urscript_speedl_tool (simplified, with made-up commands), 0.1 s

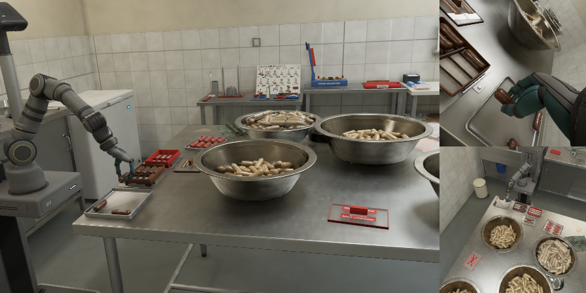R -368 497 1265, -15 99 3, 96 15 -22, 17, tips 13 23 105, 18 53 106, 3 54 105. Base. Camera 1433, -2 30 95, 100 6 0

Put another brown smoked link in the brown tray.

speedl(in_tool([0.253, -0.055, -0.004, 0.34, 0.00, -0.02]), a=5)
rq_move(247)
set_thumb([0.000, 0.000, 0.000])
set_index([0.000, 0.000, 0.000])
set_middle([0.000, 0.000, 0.000])
set_base([0.000, 0.000, 0.00])
